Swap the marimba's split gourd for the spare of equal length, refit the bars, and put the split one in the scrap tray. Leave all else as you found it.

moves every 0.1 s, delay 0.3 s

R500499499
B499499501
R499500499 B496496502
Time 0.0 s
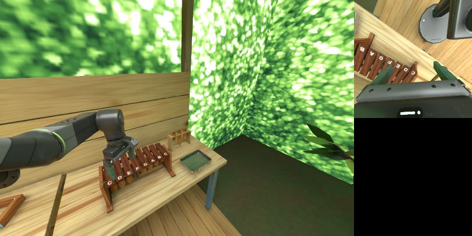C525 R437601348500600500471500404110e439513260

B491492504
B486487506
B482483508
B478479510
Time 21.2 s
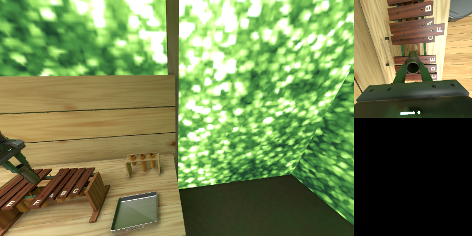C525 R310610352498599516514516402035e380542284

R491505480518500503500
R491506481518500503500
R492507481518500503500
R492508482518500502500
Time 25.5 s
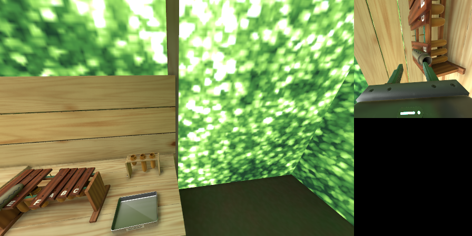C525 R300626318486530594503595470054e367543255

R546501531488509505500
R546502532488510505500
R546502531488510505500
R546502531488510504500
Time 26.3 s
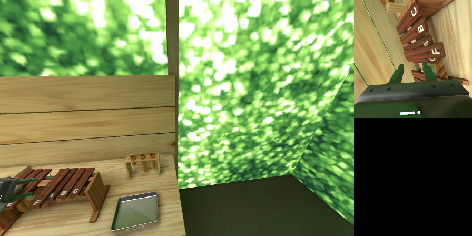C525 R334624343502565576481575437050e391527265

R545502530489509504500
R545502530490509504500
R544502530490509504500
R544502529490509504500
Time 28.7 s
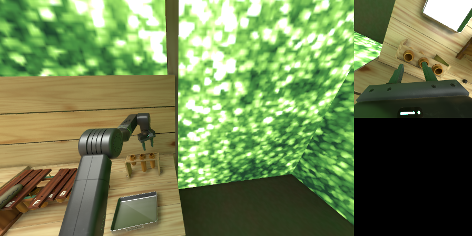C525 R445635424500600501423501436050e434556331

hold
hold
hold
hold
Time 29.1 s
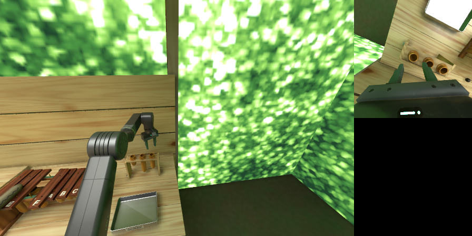C525 R448635426500600500422500438050e437561334

hold
R499499498
hold
R499499498
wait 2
R500505499
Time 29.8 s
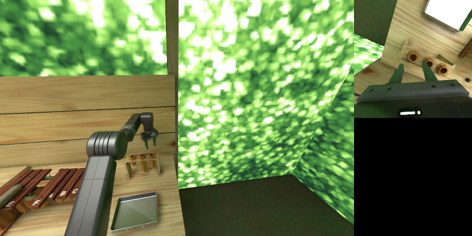C525 R447635426500600500422500438050e436561334

R500513499
R500524499
R500532499
R500532499
R500527498
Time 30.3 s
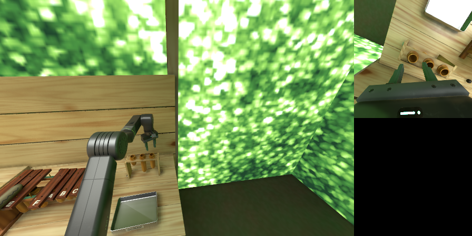C525 R447639426500600500422500438050e436561335

R500519498
R499513499
R499506499
R500501499
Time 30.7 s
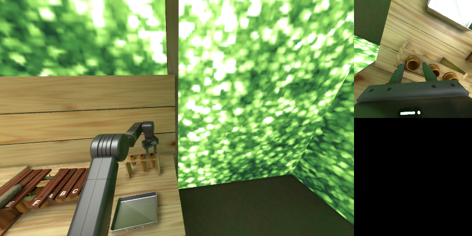C525 R447653425500600500422500438050e436565337

hold
R500499499500500500479
hold
hold
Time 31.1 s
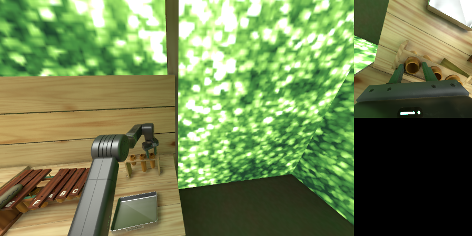C525 R447655426500600500422500438050e436567338

hold
hold
hold
hold
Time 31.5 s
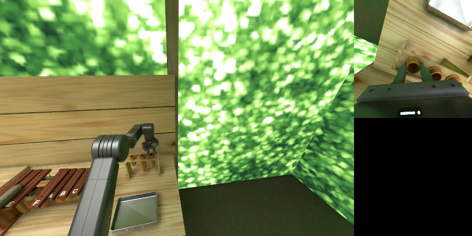C525 R447655426500600500422500438035e436567338

R501499499500500500490
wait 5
R499492499
R500483499
R500471498
R500461498
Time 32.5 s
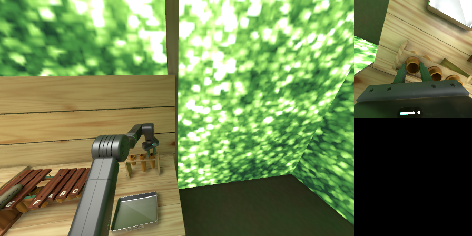C525 R447655426500600500422500438034e436567338

R500452499
R500447499
R498447498
R494451496500499500500
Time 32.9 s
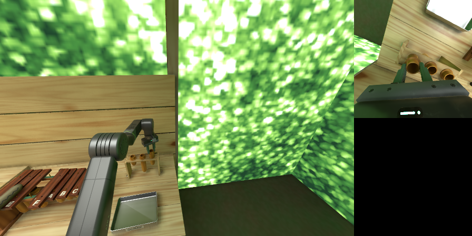C525 R447644425500600500422500438034e436563335

R484461491500496500500
R473471485500494500500
R463477480500492500500
R457480477500490500500
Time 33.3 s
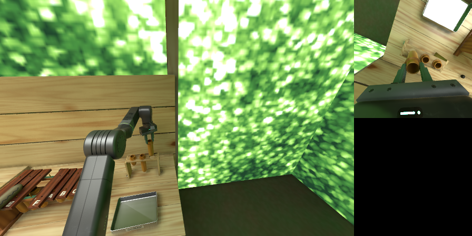C525 R446621425500600500422500437034e436558332

R453483476500490500500
R452485476500490500500
R453487476499489500500
R453490475499489500500
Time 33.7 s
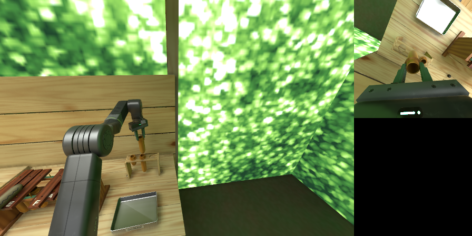C525 R431610417500600500430500429034e429549324

R452494475500489500500
R451496475500489501500
R451498475500490501500
R452499475500490500500
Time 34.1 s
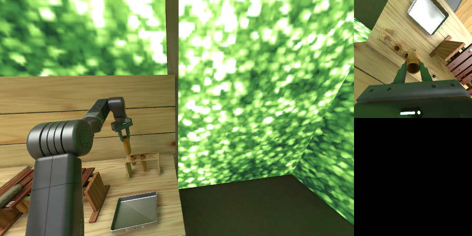C525 R410605407500600500443500418034e421541315

R452499474500489500500
R452499475500489501500
R452499475500489501500
R452499475500489500500
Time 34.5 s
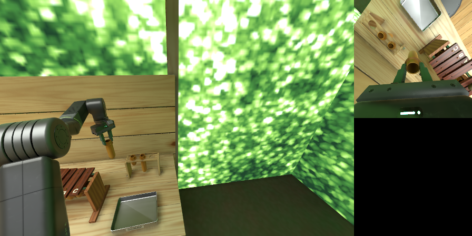C525 R389604396500600500456500410034e412537307

R452499475500489500500
R452499475500489500500
R452499475500490500500
R452499474500490501500
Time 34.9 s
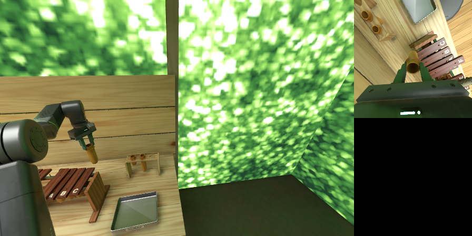C525 R367604386500600500472500404034e404536301

R452499474500489501500
R453499475500489500500
R452499475500489500500
R453499475500489501500
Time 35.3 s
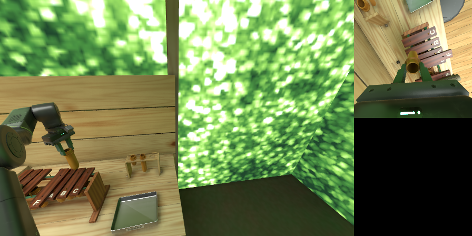C525 R346605375500600500488500401034e395538296

R457500477500490501500
R463501480500492500500
R475510486500495500500
R487519492500497501500
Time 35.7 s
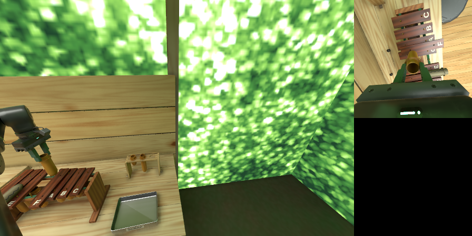C525 R325605364500600500505500400034e384543293

R496520496
R500516498
R500509499500500500500
hold
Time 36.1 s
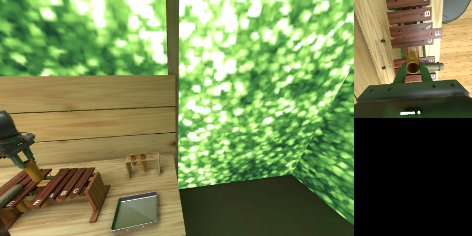C525 R313609358500600500514500401034e378548291

R501499499
hold
hold
hold
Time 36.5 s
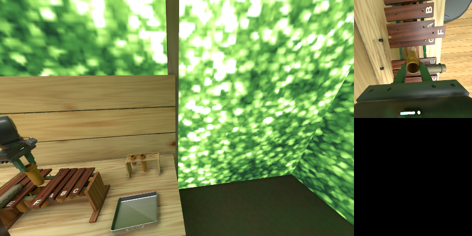C525 R312614358500600500515500401034e377548291

hold
hold
R502499498
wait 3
R501505499
R501513498
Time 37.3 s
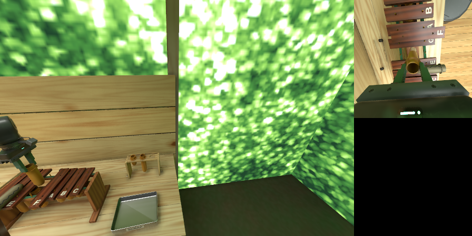C525 R313614358500600500515500401034e377548291

R501522498
R501526498
R501527499
R500527499500500500500
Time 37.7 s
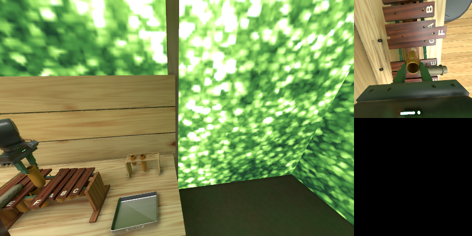C525 R313618358500600500515500401034e377548291

R500530499
R501534498
R501538499
R501539499
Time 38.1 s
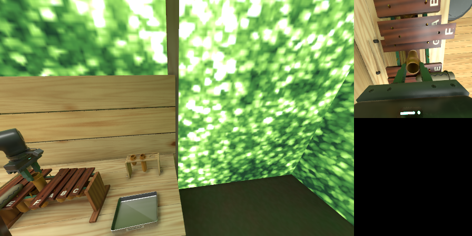C525 R312631358500600500515500401034e375550292

R501533499
R501524499
R501516499
R500511499500500500514
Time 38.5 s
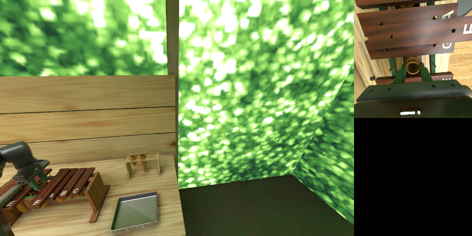C525 R313648358500600500515500401034e373555295

hold
R501500498
hold
hold
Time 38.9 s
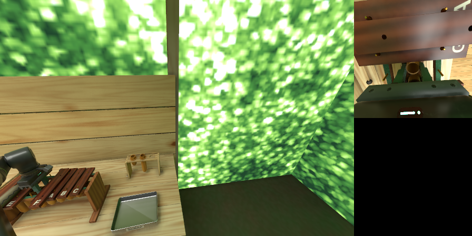C525 R313655358500600500515499401036e371558296

hold
R500492499
R500483499
R501468499
R501457499500500500488
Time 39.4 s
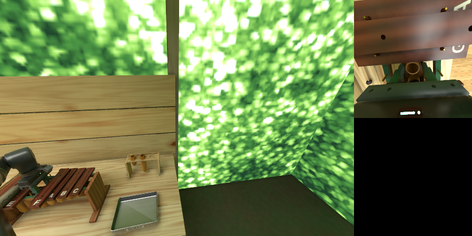C525 R313655357500600499515499401048e371558296

R502456498501500500500
R503462496503500500500
R506475491507500501500
R509488487511500502500
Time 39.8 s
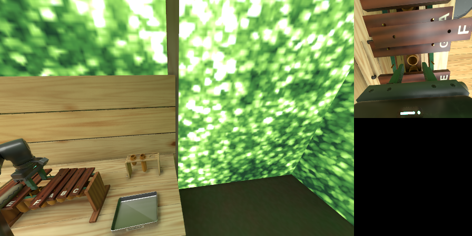C525 R313640358500600500515500401048e373554294

R511495483515500502500
R513497481518500502500
R514498480519500502500
R515498480519500503500
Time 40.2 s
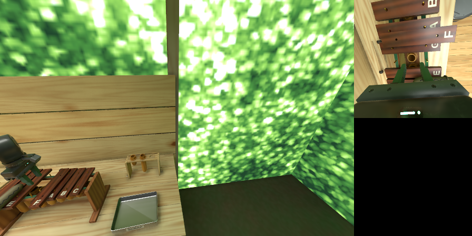C525 R316631354498599512514513402036e379544287

R515498480519500503500
R515497480519500502500
R514497480519500502500
R514496480519500503500
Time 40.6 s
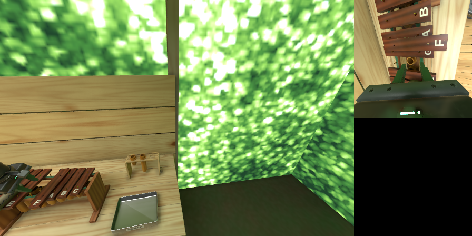C525 R322631346494591540513540409036e387533274

R515496479519500503500
R515497479519500503500
R514496479519500503500
R514496480518500503500
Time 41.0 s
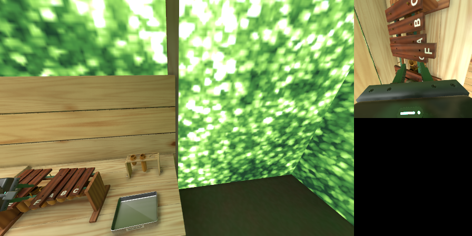C525 R328630337491576564511565425036e393527266

R514496480518500503500
R514497481519500503500
R511502484519500503500
R507509489519500503500
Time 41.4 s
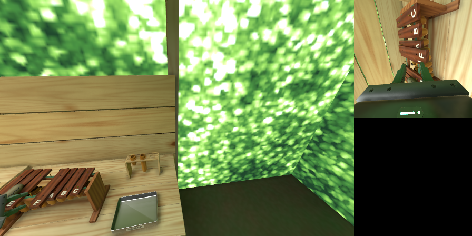C525 R334628328488555583508584446036e394525262

R503517494519500502500
R501522497518500502500
R501522499517500503500
R502519499515500502500
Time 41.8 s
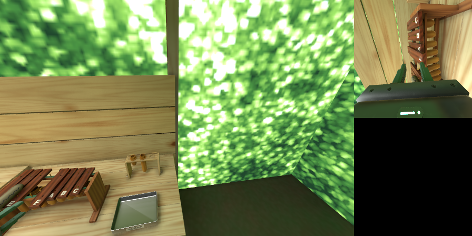C525 R338631322486528595504596472036e385530261

R501514499511500501500
R501508499507500501500
R501503499
hold
